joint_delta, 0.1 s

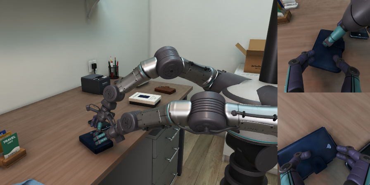R joints 120 -10 -27 77 58 -26 42, 494 -252 35, 49 -9 -87, -1 -99 10, 44, tips 0 -28 84, 8 27 85, -8 27 85. L joints 100 -24 43 43 124 13 -83, 469 -181 40, 54 -59 -61, -79 -61 -11, 36, tips 0 24 96, 8 -23 97, -8 -23 97. Torso joints 169. Camera 511 463 424, -25 -91 -32, -96 27 -1

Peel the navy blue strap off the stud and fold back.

R487505507494505512494499t500500500i500500500m500500500 L457501540464423519519501t500500500i500500500m500500500 T501
